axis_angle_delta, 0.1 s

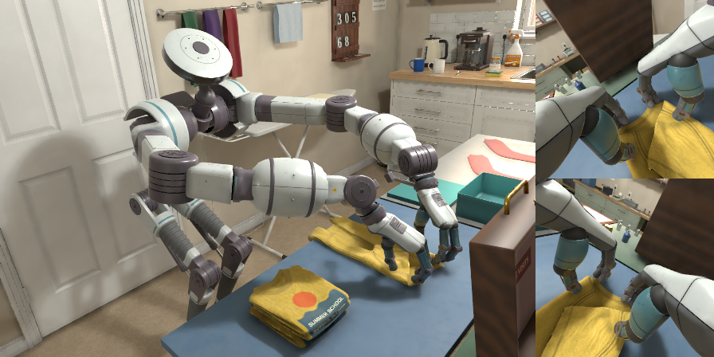R 975 -170 832, 0 15 -99, 100 -5 0, 42, tips 21 27 153, 30 89 155, 6 89 154. L 1009 -67 835, -6 -13 -99, -89 45 0, 42, tips 22 -27 153, 30 -89 155, 6 -89 155. Base. Camera 1228 -1060 1485, -55 73 -39, 81 58 -7

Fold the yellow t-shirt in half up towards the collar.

right position: -0.1 0.0 -0.4; rotation: 0.55 -0.83 0.02 0.1; gripper: 4.2; thumb: 0.0 0.0 0.0; index: 0.0 0.0 0.0; middle: 0.0 0.1 0.0
left position: -0.1 0.0 -0.4; gripper: 4.2; thumb: 0.0 0.0 0.0; index: 0.0 0.0 0.0; middle: 0.0 0.0 0.0
base: 0.0 0.0 0.0
